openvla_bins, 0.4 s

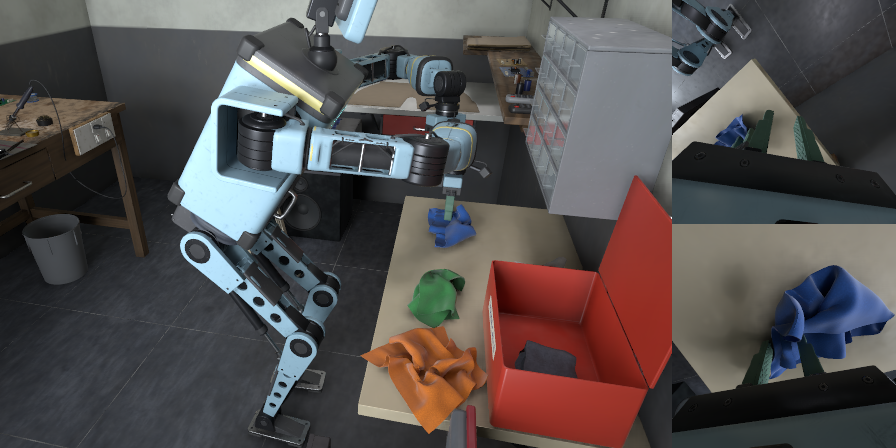R 314 -31 1378, -3 92 39, -22 38 -90, 35. L 319 -207 1474, -1 92 39, 89 -17 43, 30. Base. Camera 672, 0 -87 -49

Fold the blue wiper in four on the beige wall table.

132 108 138 161 131 122 80 128 128 128 128 128 128 69 128 128 128
